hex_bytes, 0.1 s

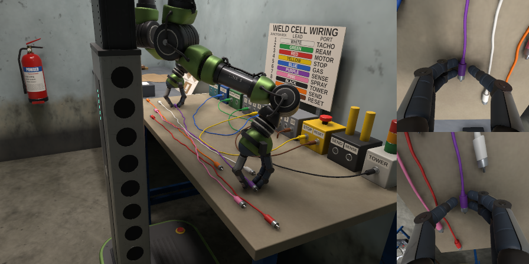R 154 419 702, 0 100 0, 95 0 30, 18, tips 0 -18 146, 12 17 147, -12 17 147. L -107 420 1445, 0 100 0, -95 0 -31, 18, tips 0 19 145, 12 -17 147, -12 -17 146. Base. Camera 436, 1 37 93, 100 -2 0

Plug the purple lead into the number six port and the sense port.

800800800800800800FFF8008108008007E68018007E6801800800800800800800FF38007E57FF80081C7FF80081F7FF800800800
